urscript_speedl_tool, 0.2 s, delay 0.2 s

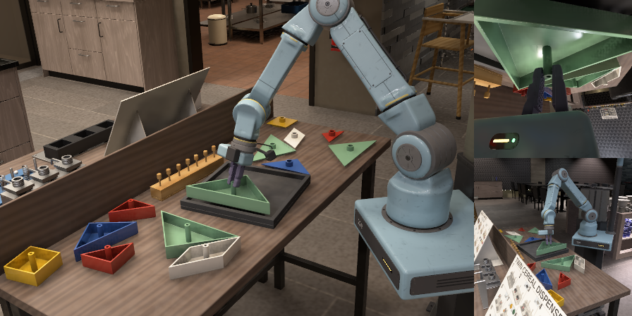R -33 644 1279, -26 94 -23, 65 0 -76, 12. Base. Camera 1530, -2 41 91, 100 4 0

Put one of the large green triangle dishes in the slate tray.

speedl(in_tool([0.003, 0.000, 0.007, 0.00, 0.00, 0.00]), a=5)
rq_move(255)
set_base([0.000, 0.000, 0.00])
